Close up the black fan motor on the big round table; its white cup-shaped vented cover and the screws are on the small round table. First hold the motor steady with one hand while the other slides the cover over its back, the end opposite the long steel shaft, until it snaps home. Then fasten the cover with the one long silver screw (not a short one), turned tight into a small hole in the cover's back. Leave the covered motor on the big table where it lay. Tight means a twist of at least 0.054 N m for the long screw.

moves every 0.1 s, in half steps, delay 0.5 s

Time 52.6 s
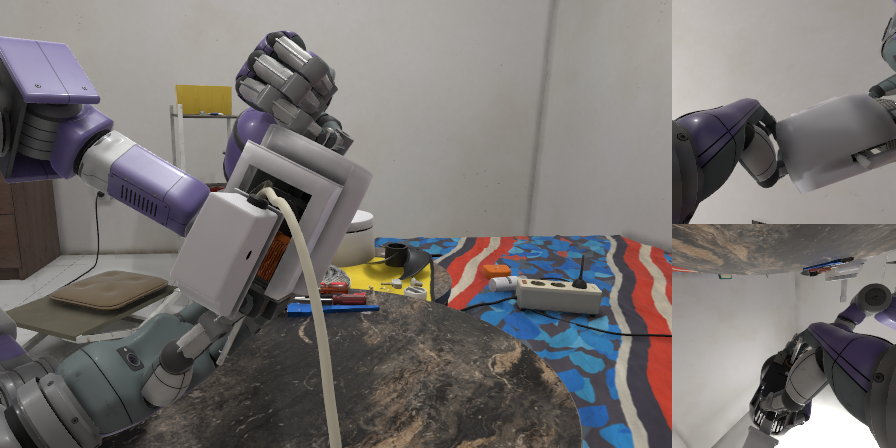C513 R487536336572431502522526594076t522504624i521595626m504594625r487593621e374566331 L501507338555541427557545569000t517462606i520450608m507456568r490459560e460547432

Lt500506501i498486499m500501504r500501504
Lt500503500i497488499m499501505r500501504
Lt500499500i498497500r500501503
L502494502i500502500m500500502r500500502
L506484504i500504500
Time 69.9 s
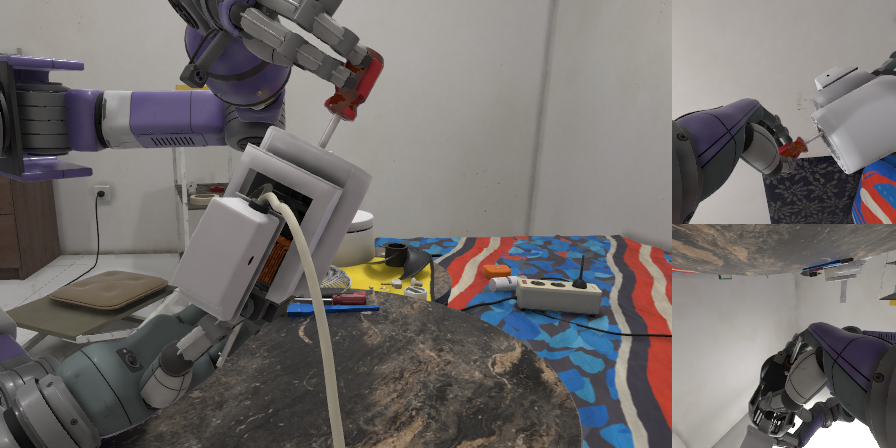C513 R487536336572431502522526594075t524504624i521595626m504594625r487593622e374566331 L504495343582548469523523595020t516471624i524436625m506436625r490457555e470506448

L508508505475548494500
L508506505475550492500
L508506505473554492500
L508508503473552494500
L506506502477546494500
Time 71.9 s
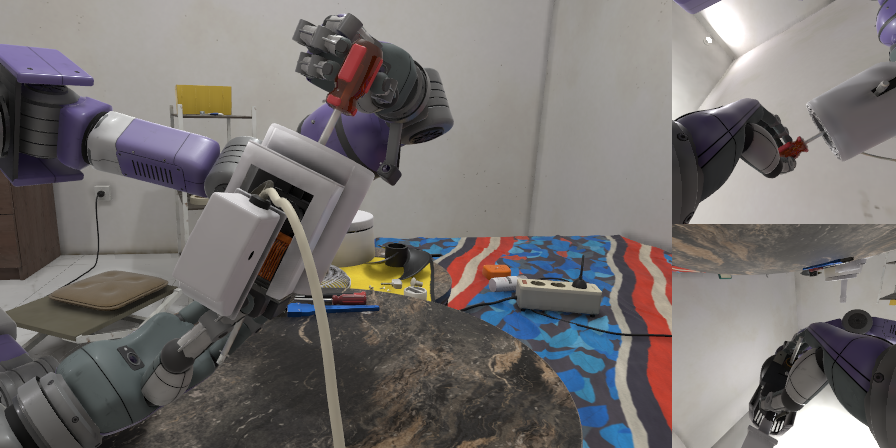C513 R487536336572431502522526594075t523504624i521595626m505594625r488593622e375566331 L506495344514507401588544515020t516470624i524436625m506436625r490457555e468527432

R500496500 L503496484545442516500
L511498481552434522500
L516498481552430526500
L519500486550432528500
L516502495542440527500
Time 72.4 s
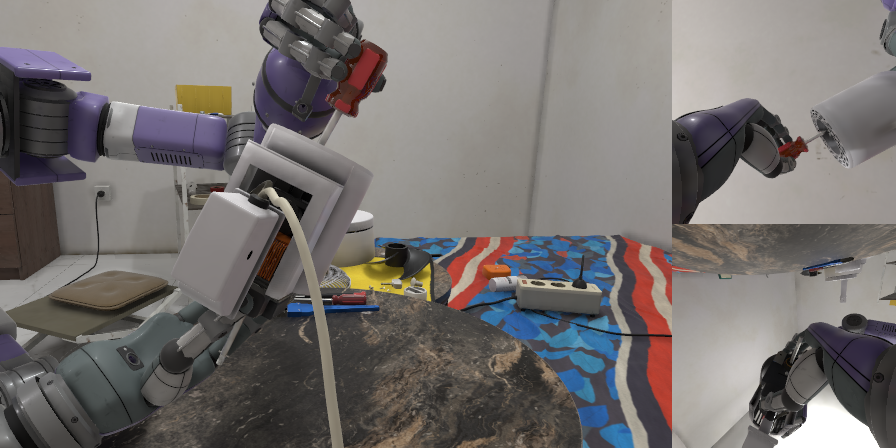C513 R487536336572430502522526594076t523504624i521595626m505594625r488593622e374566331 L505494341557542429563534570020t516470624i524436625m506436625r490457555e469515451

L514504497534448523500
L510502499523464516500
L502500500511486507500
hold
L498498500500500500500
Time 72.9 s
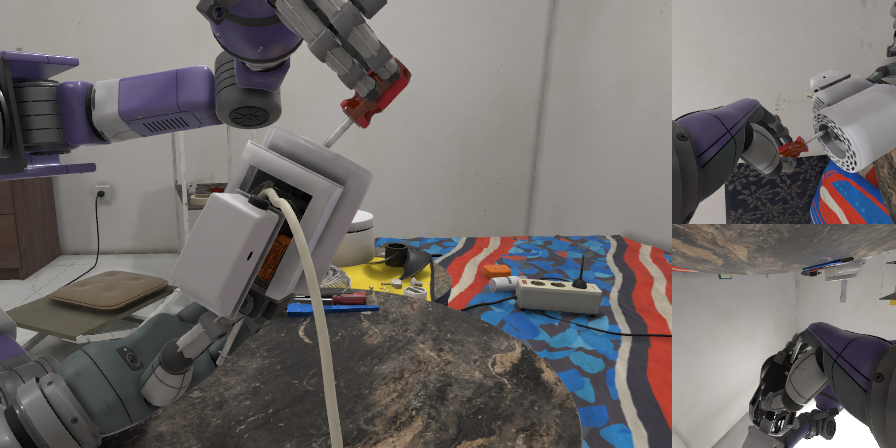C513 R487536336572431502522526594076t523504624i521595626m505594625r488593622e374566331 L509496339568572488513505599020t516470624i524436625m506436625r490457555e469493430

hold
L492496503501492488500
L484492505506480469500
L476490504509472459500
L474490500509470459500t501485495e489482483
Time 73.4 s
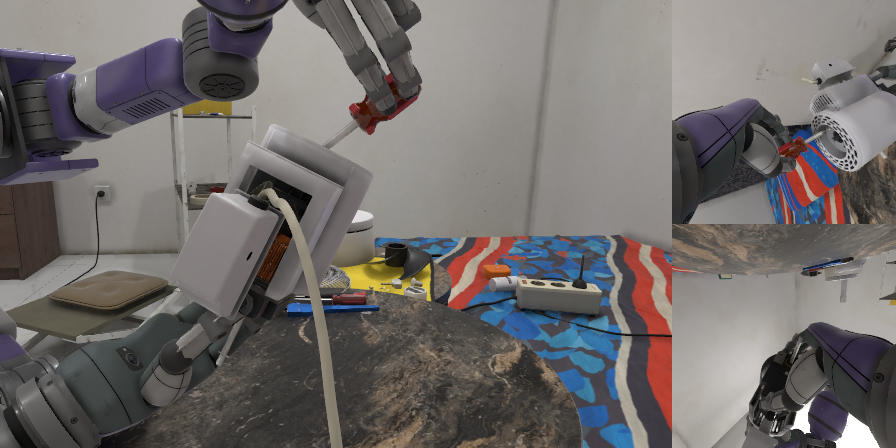C513 R487536336572431502522526594076t523504624i521595626m505594625r488593622e374566331 L511497340554580525482482597020t516470624i524436625m506436625r490457555e465485415

Rt498560481i499463497r500491500 L478494500509474465500
L482496499508480473500
L488500499505490484500
L494502498504496494500
L496506500
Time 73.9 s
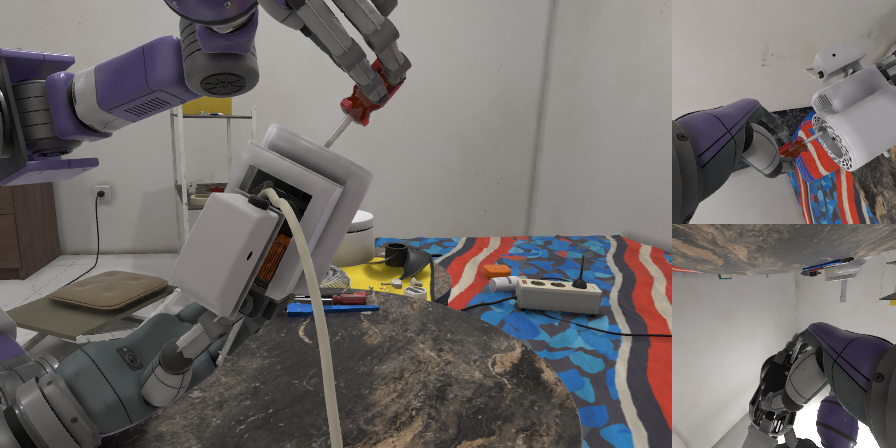C513 R487536336572431502522526594076t523504624i521595626m505594625r488593622e374566331 L508495341566565538463484592020t516470624i524436625m506436625r490457555e464484415

L494508498
L494508498
L494508498
L494508500494512500500
L495506506486530497500
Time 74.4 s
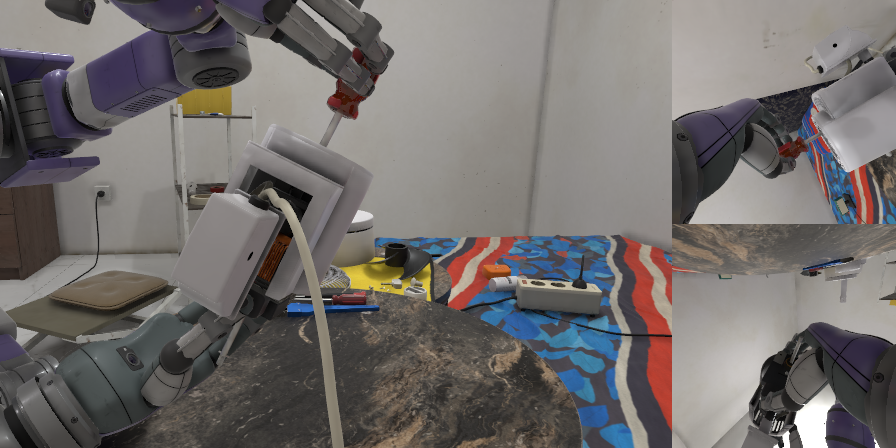C513 R487536336572431502522526594075t523504624i521595626m505594625r488593622e374566331 L505494341571551549449487585020t516470624i524436625m506436625r490457555e462482410

L495504510480542496500t504486496m499508497
L495504510478548496500e528528598
L497506510477552494500
L497506512475556494500
L497508514473558494500
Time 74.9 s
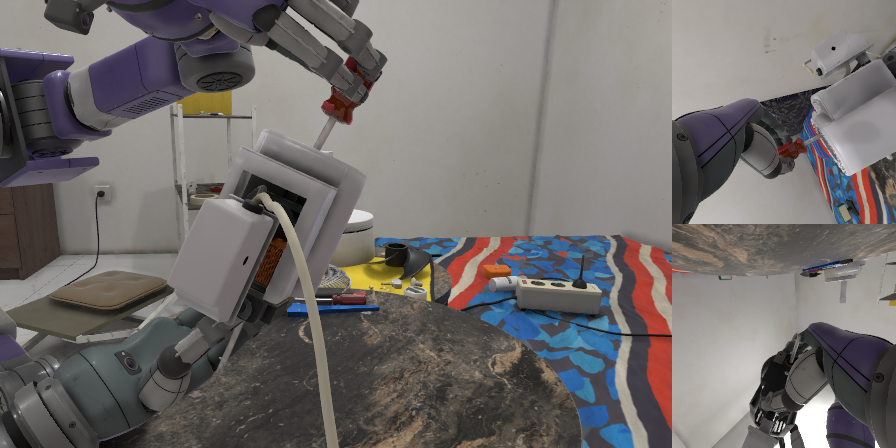C513 R487537336572431503522526594075t523504624i521595626m505594625r488593621e374566331 L504496341574552543455491589020t513470624i524436625m506435625r490457555e463483412

L497508514471562492500
L499508512473560492500t505485496
L501510512473558494500
L501510510476552496500
L503508508482538495500
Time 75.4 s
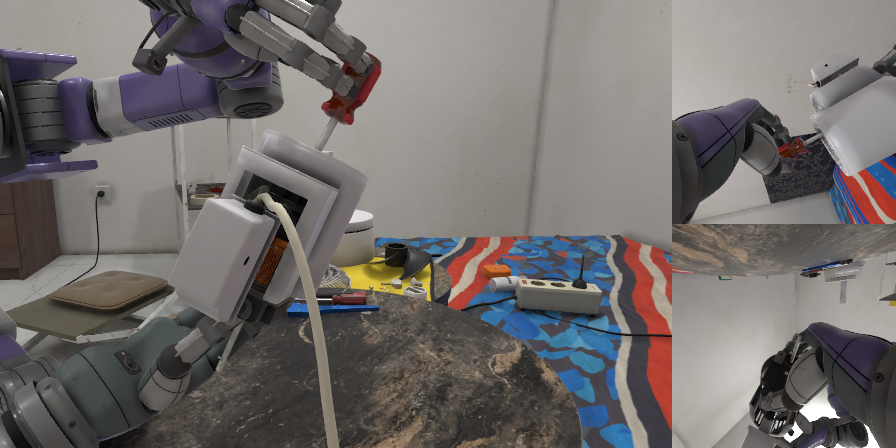C513 R487537336572431503522526594075t523504624i521595626m505594625r488593621e374566331 L504496342586551500494510599020t513470624i524436625m505435625r490457555e469492437

L502506506486528497500
L502506504490524497500
L504506504490522497500
L504508504490522497500
L502508504488528497500
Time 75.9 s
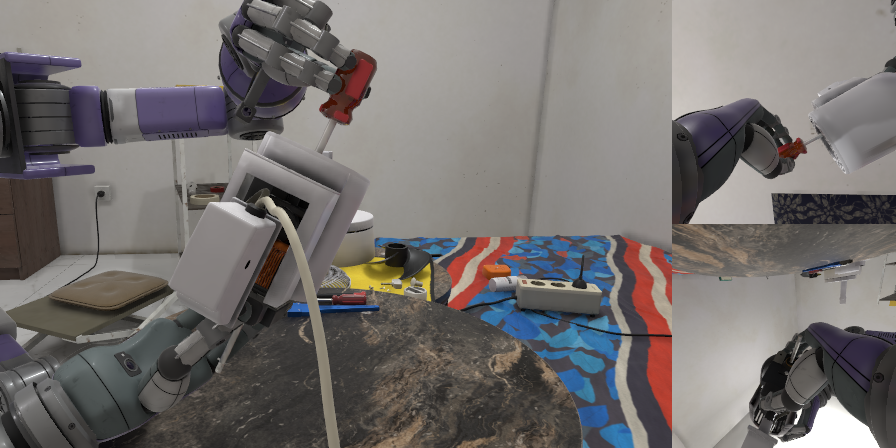C513 R487537336572431503522526594075t523504624i521595625m505594625r488593621e374566331 L503496343572538442548533581020t514470624i524436625m505435625r490457555e467502460

L504508504482540495500
L506510505477550494500
L508510505475552492500e501574414
L508508503475550494500e500554398
L510510501477546494500e499524392
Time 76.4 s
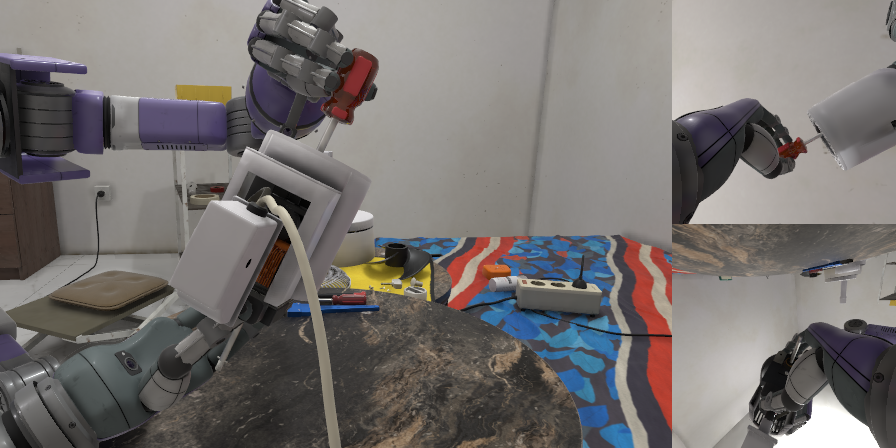C513 R487537336572431502522526594075t523504624i521595625m505594625r488593621e374566331 L504496343559528424565539565020t514470624i524436625m505436625r490457555e467510461

L506510500482538495500e501496408
L500508498490522497500e500490448
Le499498484
L498504500
hold
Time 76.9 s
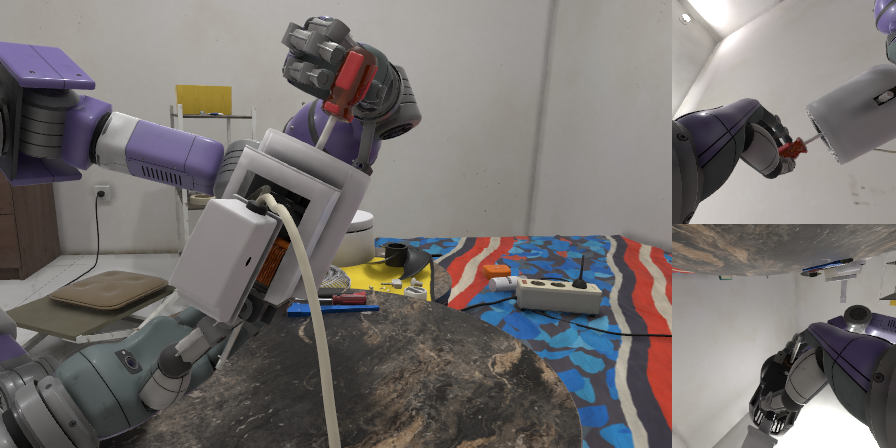C513 R487537336572431502522526594075t523504624i521595625m505594625r488593621e374566331 L505497344520507402587544521020t515470624i524436625m505436625r490457555e468528443

L500504500
Rt499560481r500490501 L502498500
L504494500e499498490
L504492502e499498486
L504490502504492502500
L500488500514474503500
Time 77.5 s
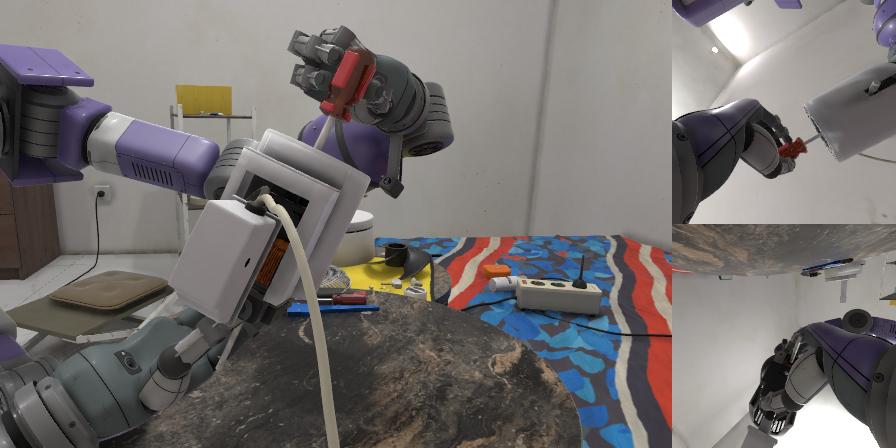C513 R487537336572431502522526594075t523504624i521595626m505594625r488593621e374567331 L505497344507500400590543506020t514471624i524436625m505436625r490457555e468527430

L494490496527458506500
L487490491537446507500
L487490487541438507500
L491490487543440509500
L495494486541446511500
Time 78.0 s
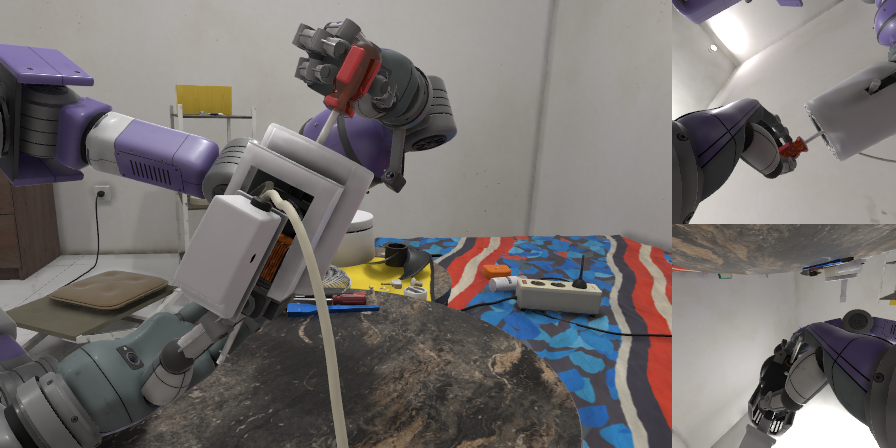C513 R487536336572430502522526594075t524504624i521595625m505594625r487593622e374566331 L506495344509502400590543509020t516471624i524436625m505436625r490457555e468527429

Rt497560481m500481498r500491500 L499494484543444513500
L505496484548440518500
L513496481552432524500
L517498485550432526500t501485496i498510497m501506497
L517500489548436526500
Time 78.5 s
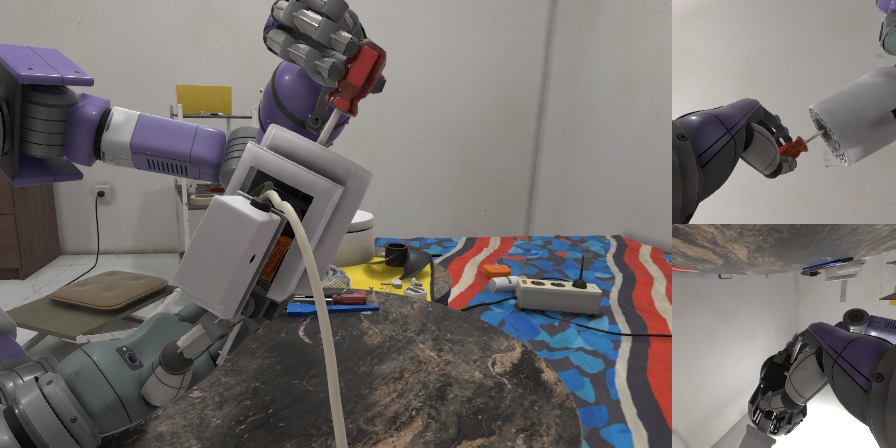C513 R487536336572430502522526594075t524504624i521595625m505594625r487593622e374566331 L505495342552535422569536563020t516471624i524436625m505436625r490457555e469521449

L516504495540446525500
L512504497532454523500
L506502500517472513500
Rt496560481r501491500 L500498500506490504500
hold
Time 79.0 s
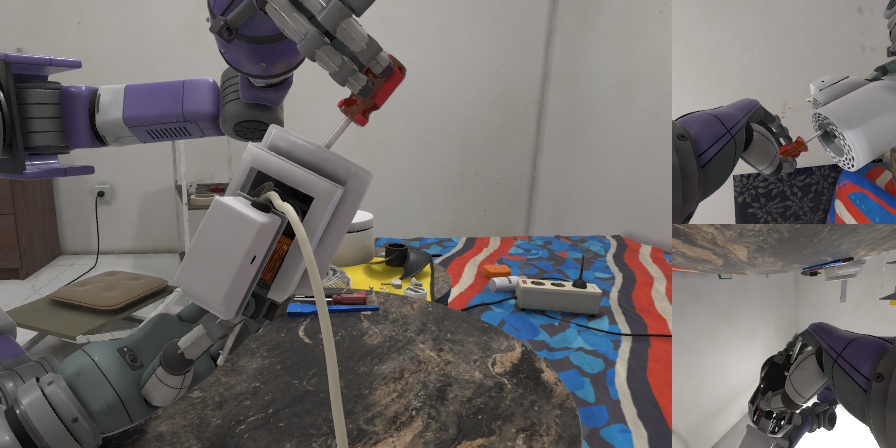C513 R487536336572431502522526594075t524504624i521595625m504594625r487592622e374566331 L508496339570570484517506598020t516471624i524436625m506437625r490457555e470498434

hold
L490494503503488486500
L480490504506474469500e496486498
L476490502509468463500e491484489
L476494502509468463500e488484479
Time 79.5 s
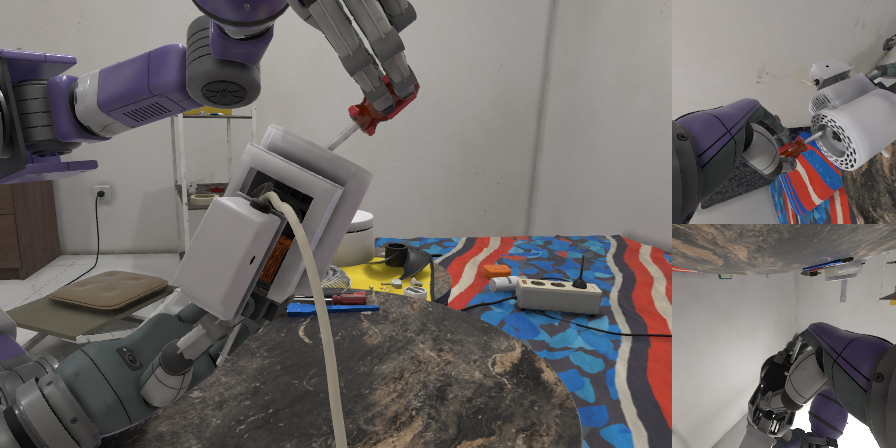C513 R487536336572431502522526594075t524504624i521595625m504594625r487593622e374566331 L511497340557579523485483597020t516471624i524436625m507436624r490457555e465487415

L478496500510474469500e488490473
L484498497508482477500e488492475
L490500497505492488500e493496487
L494504500t500485496
L496506500
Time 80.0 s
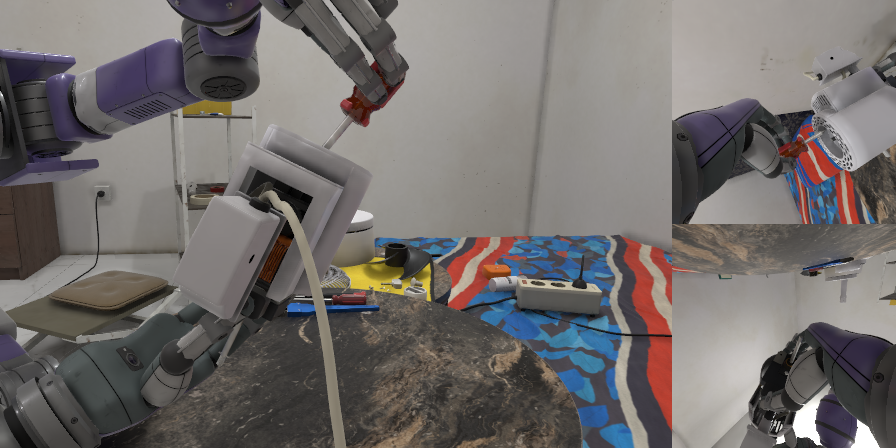C513 R487536336572431502522526594075t524504624i521595625m504594625r487593622e374566331 L508495341565567536466483593020t516471624i524436625m507436624r490457555e464485414

Rt495560481 L496508500
L496510498500500502500
L496508500498502502500
L494506502492518499500
L495504506484536495500t505484496i499508498
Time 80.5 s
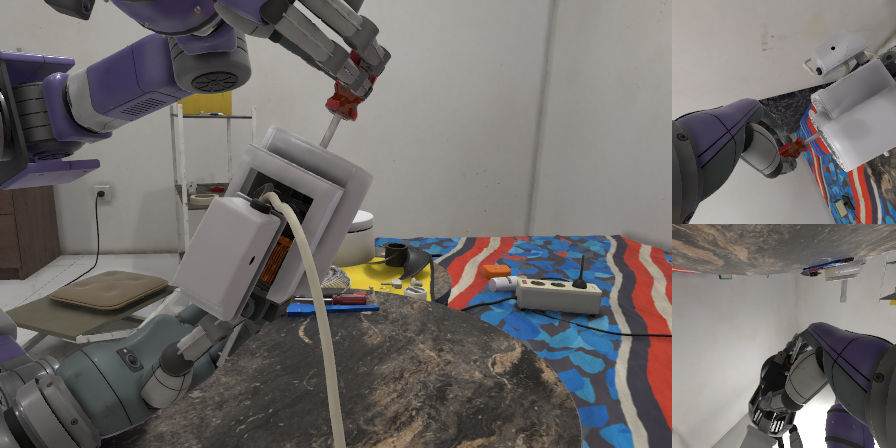C513 R487536336572431502522526594075t524504624i521595625m504594625r487593622e374567330 L504495341570552549451486586020t516471624i524436625m507436624r490457555e462484410

L495504510480546496500
L495506510478550496500
L495506510475552494500
L497506512473556494500e513546607
L497506514473560494500e503546612
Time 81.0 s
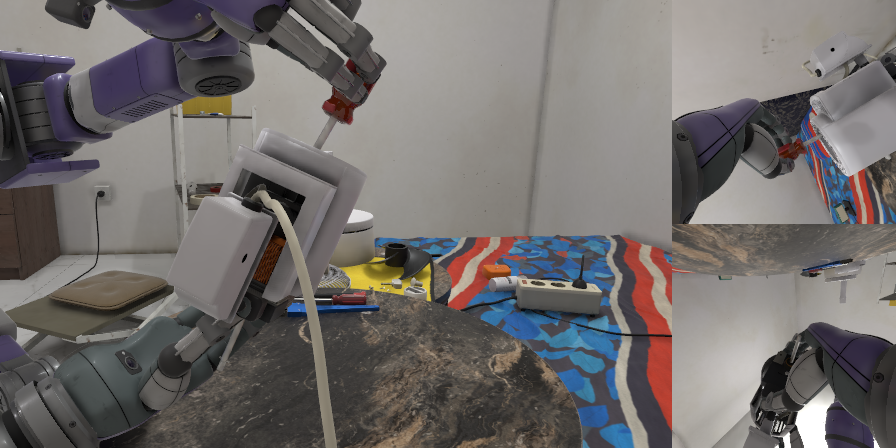C513 R487537336572431503522526594076t522504624i521595626m504594625r488593621e374567330 L504496341573553543455489589019t513471624i523437625m507436624r490457555e464485413

L497508514471562492500e494546605
L499510512473558492500e489540587
L501512510477554494500t506485496i499509497e486524571
Rt498560481m501480498 L501510510478548496500e488518549
L503508508480540496500e492526529
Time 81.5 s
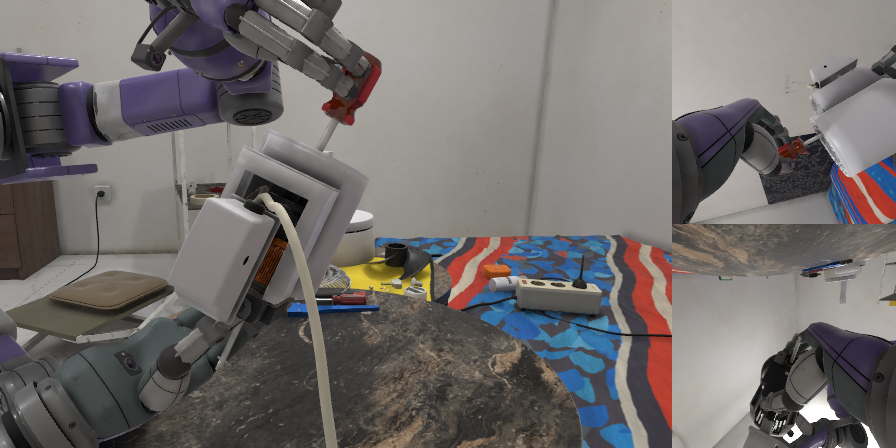C513 R487537336572431503522526594076t522504624i521595625m504594625r488593621e374567330 L504496341585552495500511599019t513471624i523436625m507436624r490457555e470495438

L504508506484532497500e498540506
L504508504486528497500e501558492
L504508504486534495500e502576476
L506510505481544493500
L506510505475550494500
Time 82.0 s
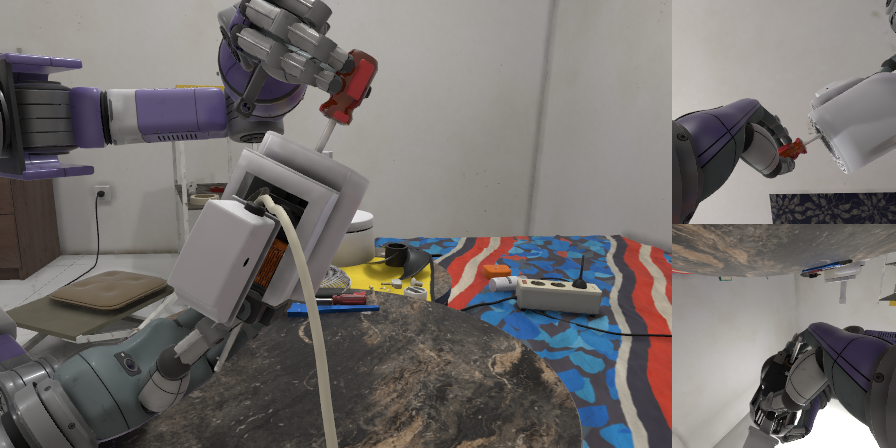C513 R487537336572431503522526594076t522504624i521595625m504594625r488593621e374566331 L503496343572539443549531582019t514471624i523437625m507436624r490457555e467503459

L508510505473552494500
L508508503475550492500
L506508502477548492500e502514398
L506506500479540494500e500498400
L504502500490524497500
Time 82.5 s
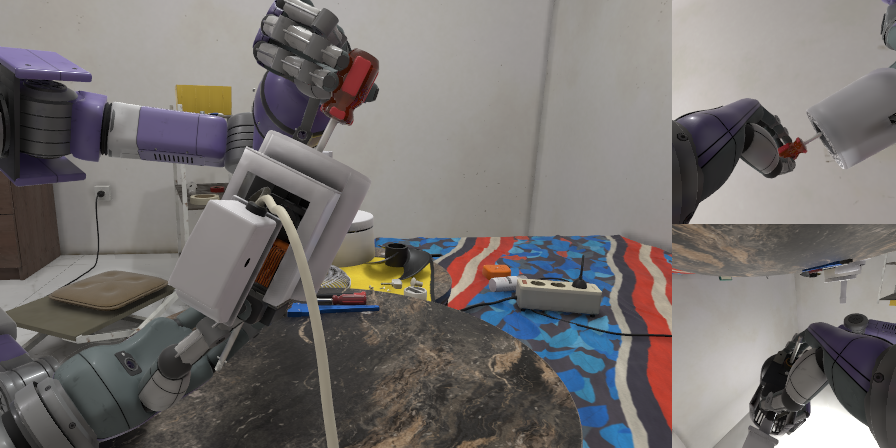C513 R487537336572431502522526594076t522504624i521595626m505594625r488593621e374566331 L504497343554528420570538561020t514471624i523436625m507436624r490457555e467519456

L502496500
L502492502e499498486
L504490500504494502500
Rt499560481r500490501 L500490498514476503500
L494490496524458504500
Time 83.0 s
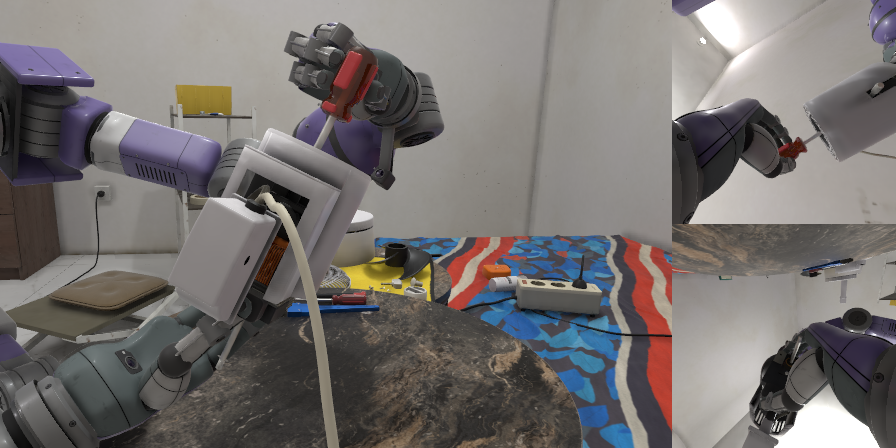C513 R487537336572431502522526594076t522504624i521595626m505594625r488593621e374566331 L505497344510503401590541510020t515471624i523436625m507437624r490457555e468527432

L490490495535444505500
L489490489541440507500
L491490487541442509500
Rm500480498r500491500 L495492486541444511500
L499494484545442514500t501484495m499505498
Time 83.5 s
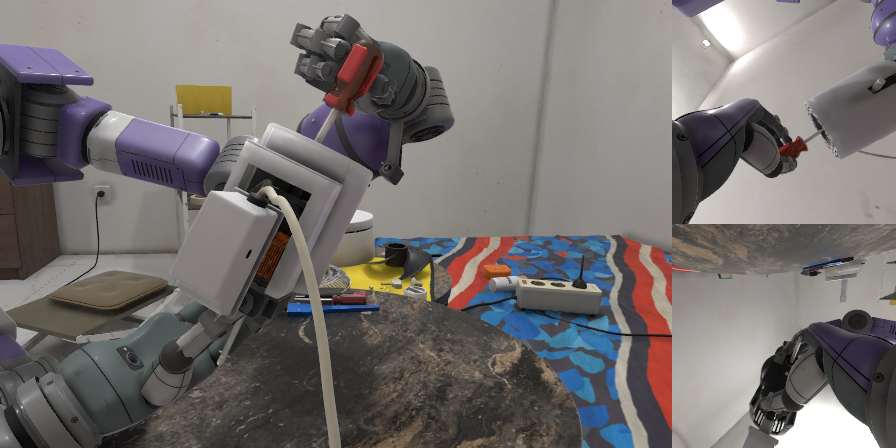C513 R487536336572430502522526594076t522504624i521595626m505594625r488593622e374566331 L506495343514507401590541515020t517471624i523436625m507437624r490457555e468527432

L505496482552436520500
L512496479554428524500
L517498483552428526500
L517500489548434528500
L516502495538444527500
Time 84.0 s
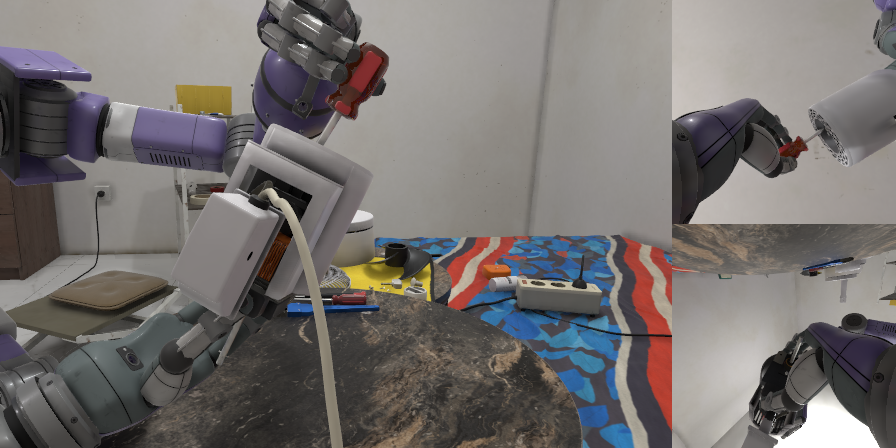C513 R487536336572430502522526594075t523504624i521595625m505594625r487593622e374566331 L505495341558543431563530571020t517471624i523436625m507437624r490457555e469516449

Re502500500 L512504499530456522500e471448420
L506502500517476513500
L500498500506492504500
hold
L500498500500500498500
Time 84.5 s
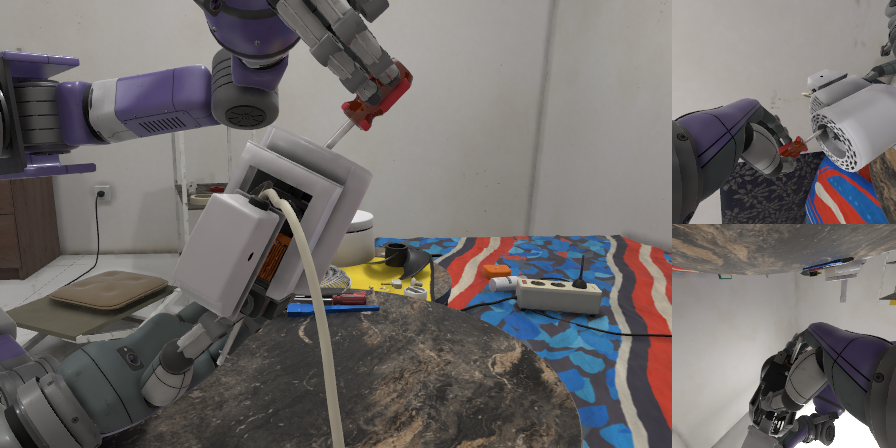C513 R487536336572431502522526594075t523504624i521595625m504594625r487593622e374566331 L509497339566575500506495600019t516471624i523436625m506437624r490457555e469493426

L498498502500498494500
L488494505505486482500t500485496m500505499
L480490506512474469500
L476488504513468461500
L474492502511468461500
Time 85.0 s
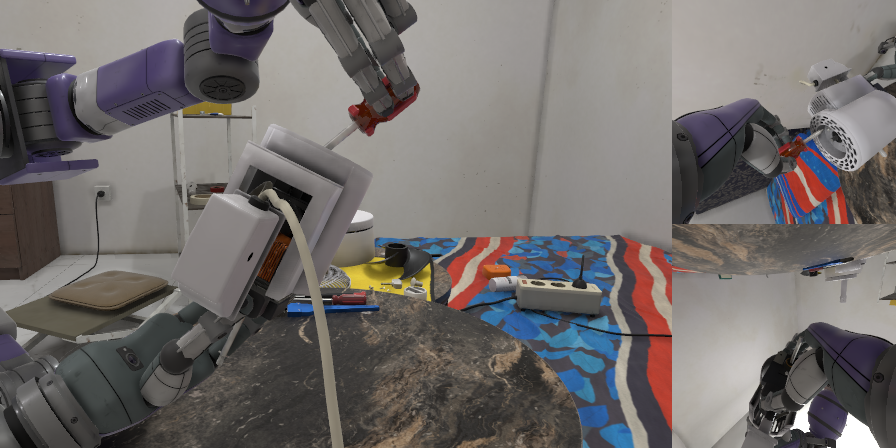C513 R487536336572431502522526594075t523504624i521595625m504594625r487593622e374566331 L510498340555580523487481597019t516471624i523436625m506437624r490457555e465486415

L480496500510476469500
L486498497506484479500
L490502499503492490500
L494504500
L496506500
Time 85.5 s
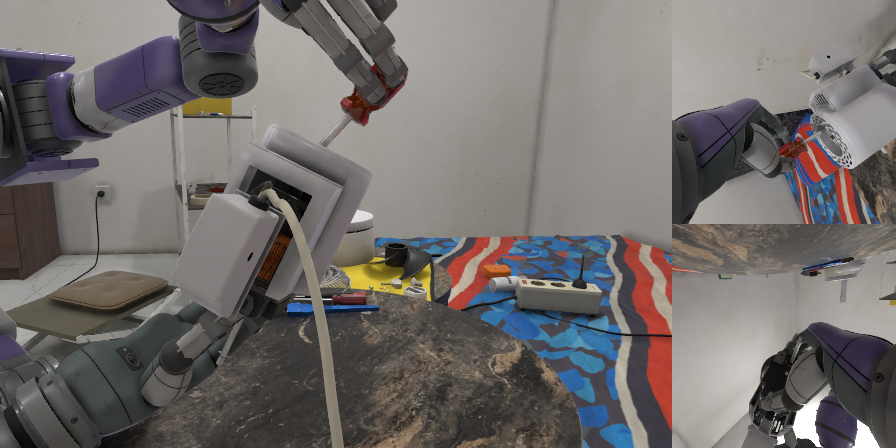C513 R487536336572431502522526594075t523504624i521595625m504594625r487593622e374566331 L508496341564568535471480593020t515470624i523436625m507436625r490457555e464484413

L496508498
L496508498t503485495m499506497
L496508500500504500500
L494506504492520499500
L495504508482536495500e530520576
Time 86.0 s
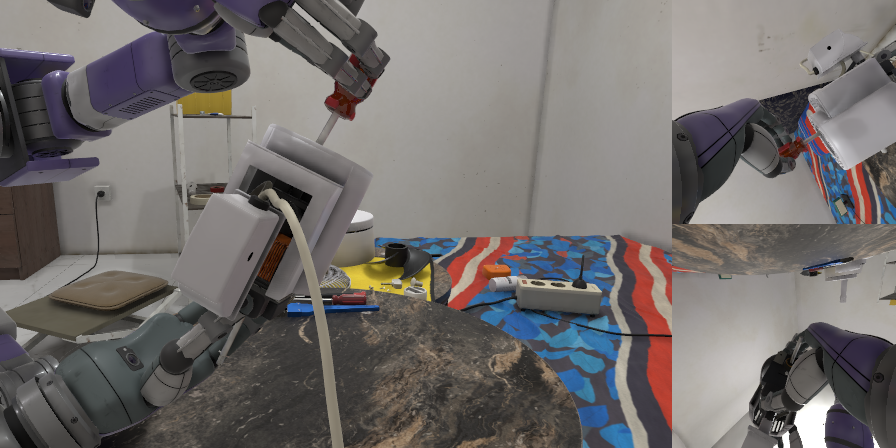C513 R487536336572431502522526594075t523504624i521595625m504594625r487593622e374566331 L504495341570552550452483586020t515470624i523436625m507436625r490457555e462483409

L495504510475546494500t505485496e532526596
L495504510475550494500
L495506512475552494500
L497506512471556494500
L497506512471558494500
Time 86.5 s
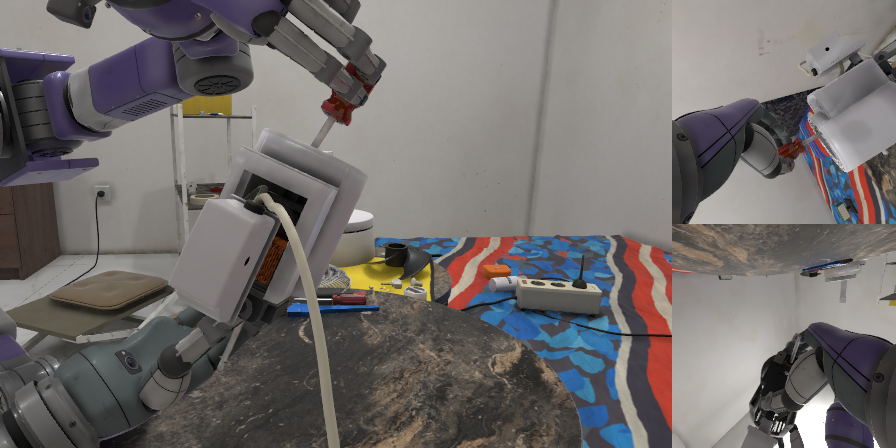C513 R487537336572431502522526594075t523504624i521595625m504594625r487593622e374566331 L504496341573552544457485589019t513470624i523436625m506436625r490457555e464485412

L499508512471560494500t506485496
L499508512471560494500e487532589
L499508512473556494500
L501508510478546496500
L503508508482534497500e494528525
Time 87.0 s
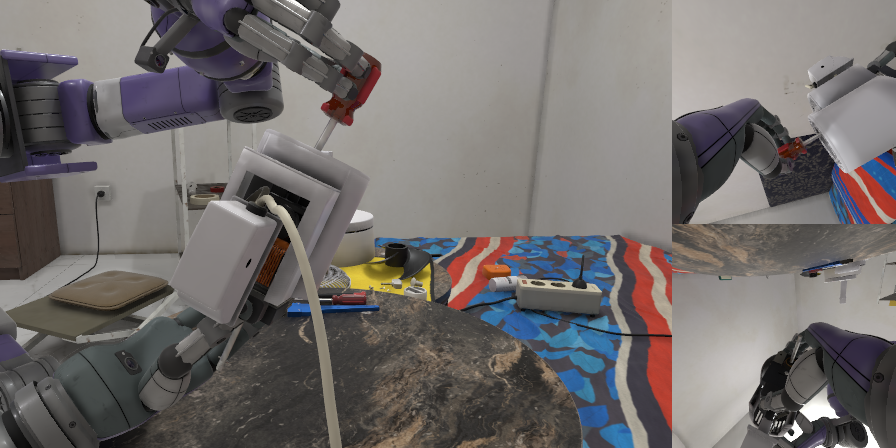C513 R487537336572431503522526594075t524504624i521595625m504594625r487593622e374566331 L503496342586551494501510599019t513470624i523436625m506436625r490457555e470495439

L504508506484530499500t507484496e498546506
L504508504486528499500e501558492
L504506502486530497500
L504510504480542496500
L506510505475550494500
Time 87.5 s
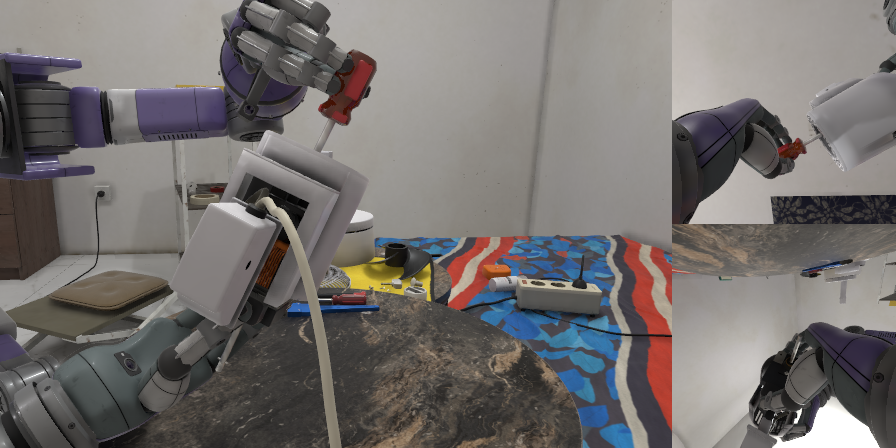C513 R487537336572431503522526594075t524504624i521595625m504594625r487593622e374566331 L503497343573539445547529583019t513471624i523437625m506436624r490457555e467503460

L508508505473552494500
L510502503473550494500e502542405
L510504503473548494500e501524392
L508506501478542496500e500500398
L504498502488526499500e500488432
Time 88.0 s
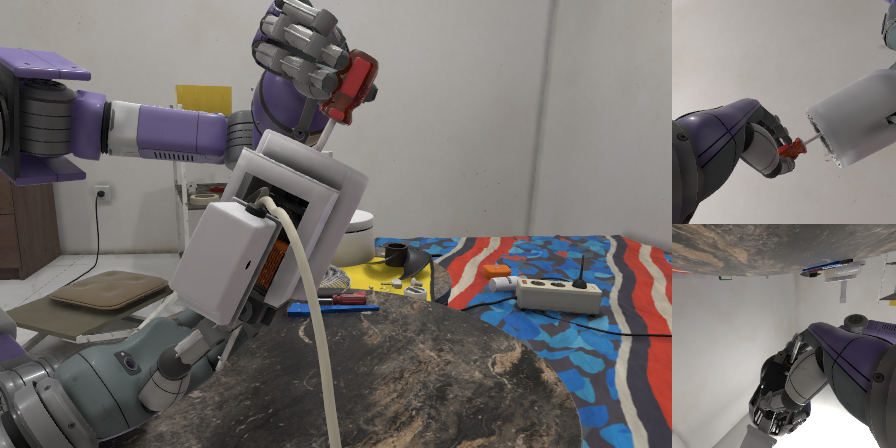C513 R487537336572431502522526594075t524504624i521595625m504594625r487593622e374566331 L504497343551526418572540557019t514471624i523436625m506436624r490457555e467519457

L502492500
L504486502
L506486502502494500500t501485496
L500488500512478501500
L494490498524460504500
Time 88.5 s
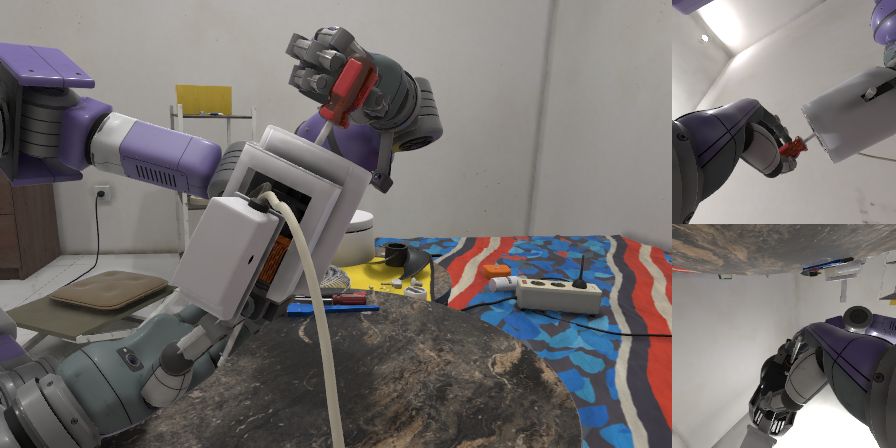C513 R487536336572431502522526594075t524504624i521595625m504594625r487593622e374566331 L505497344509503400590543510019t516471624i523436625m506437624r490457555e468528432

Rt496560481r501491500 L489490493535446505500
L487492487541440507500
L489492487541442509500
L493492487541444511500t501485495m500505499
L497494484543444513500
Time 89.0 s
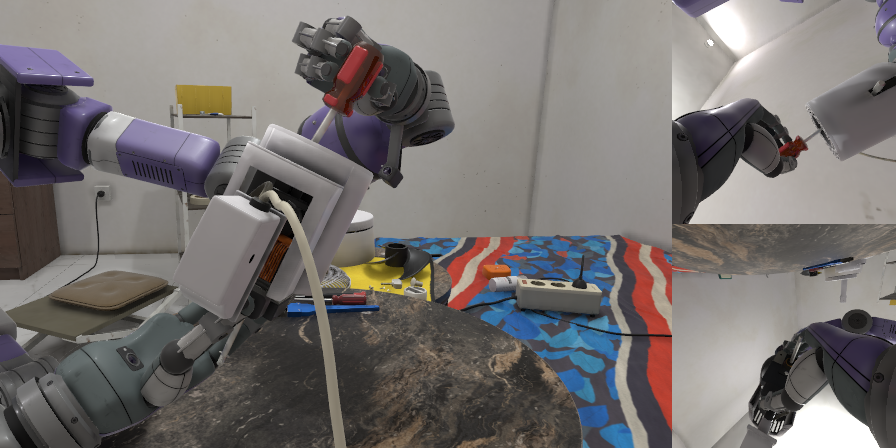C513 R487536336572431502522526594075t524504624i521595625m504594625r487593622e374566331 L506495344513506401589544514019t517471624i523436625m506437624r490457555e468527432

L503494484547440516500
L511496481550434522500
L515498483550432524500
L517500487548434526500t500485496
L515502493540442527500
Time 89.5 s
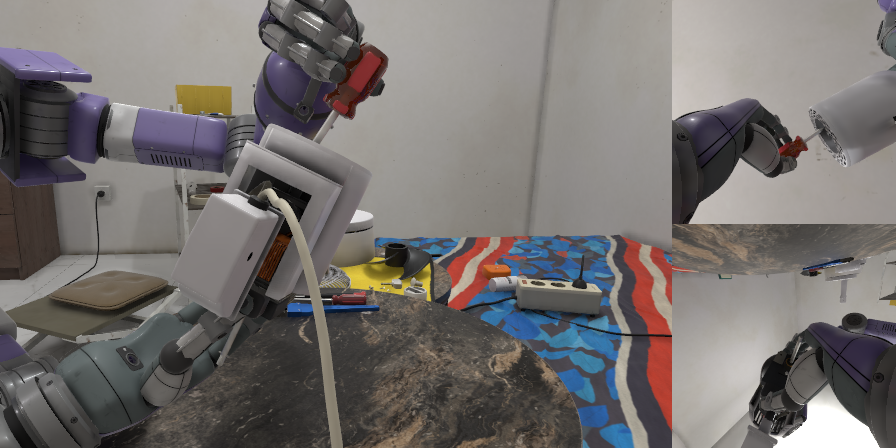C513 R487536336572430502522526594075t523504624i521595625m504594625r487593622e374566331 L505495342553538424568535565019t517471624i523436625m506437624r490457555e469516451

L514504495534450525500
L508504499521468516500e477458438
L502500500511486507500e486478477
L500498502502496500500
hold
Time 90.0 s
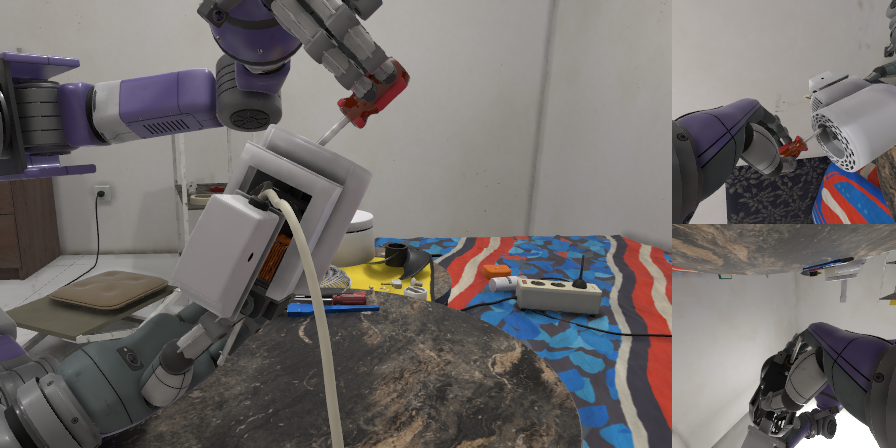C513 R487536336572431502522526594075t523504624i521595625m504594625r487593622e374566331 L509496339567573493509500600019t516470624i523436625m506436625r490457555e470494430

hold
hold
L488492503508486479500
L476488506519472458500
L472488502518468452500
